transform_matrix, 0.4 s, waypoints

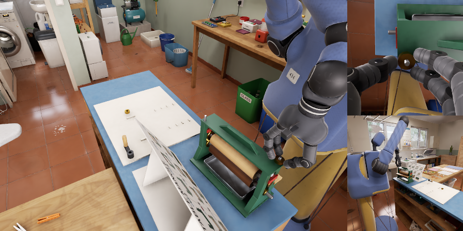R 421 265 1113, 2 -8 -100, 28 -96 8, 20, tips 0 -22 176, 15 22 178, -15 19 178. Base. Camera 830 580 1595, -21 -75 -62, -96 27 0
matrix: 0.960 0.281 0.018 0.421 0.281 -0.956 -0.079 0.265 -0.005 0.081 -0.997 1.113; gripper: 0.020; thumb: 0.000 -0.022 0.176; index: 0.015 0.022 0.178; middle: -0.015 0.019 0.178
base: 0.000 0.000 0.000

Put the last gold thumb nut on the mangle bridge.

matrix: 0.985 0.174 0.022 0.437 0.175 -0.982 -0.074 0.239 0.009 0.077 -0.997 1.178; gripper: 0.032; thumb: 0.000 -0.028 0.176; index: 0.015 0.027 0.178; middle: -0.015 0.027 0.178
